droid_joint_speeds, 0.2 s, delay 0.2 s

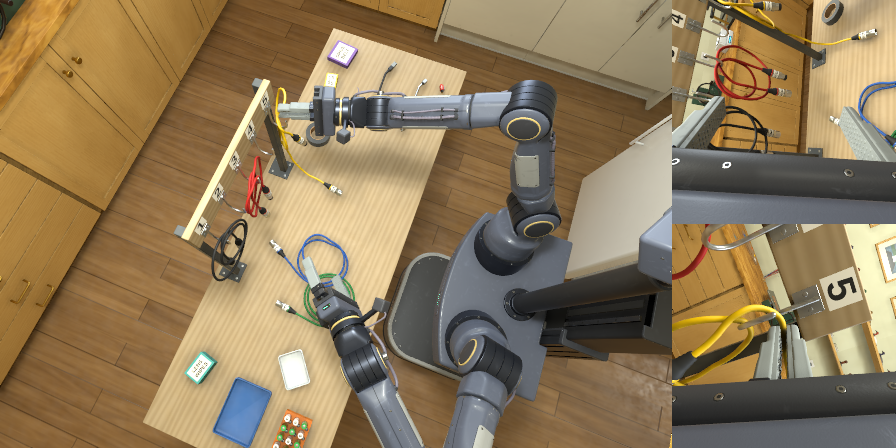R joints -19 30 -21 88 -42 -28 134, 712 -154 381, 95 32 -2, 11 -27 96, 5. L joints 78 46 110 114 130 -33 -76, 487 158 335, 64 -66 -39, -53 -1 -85, 110. Torso joints 478. Base. Camera 403 282 1222, 11 -26 -96, -93 -37 -1

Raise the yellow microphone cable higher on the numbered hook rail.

[0.03, 0.01, 0.02, -0.01, -0.05, 0.00, 0.03, 0.99, 0.00, 0.00, 0.00, 0.00, 0.00, 0.00, 0.00, 0.00, 0.000, 0.000, 0.000, 0.00]
